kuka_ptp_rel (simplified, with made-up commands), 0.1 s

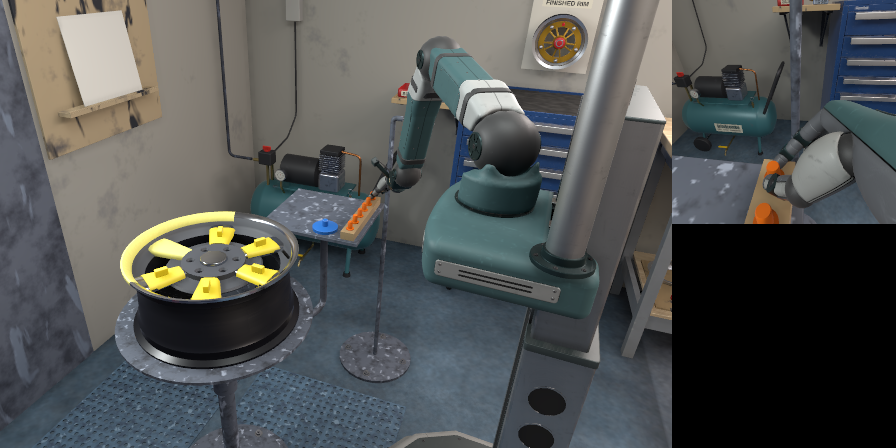R joints 56 69 93 -36 57, 460 -523 43, 67 -9 -74, -14 -99 -1, 2, tips 15 33 124, 16 57 125, 6 44 71. Torso joints 725. Base. Camera 1 873 698, 34 -82 -46, -92 -40 2

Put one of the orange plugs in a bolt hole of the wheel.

PTP_REL {A1 -0.23, A2 -1.96, A3 1.64, A4 0.32, A5 0.13}
GRIP(0.0)
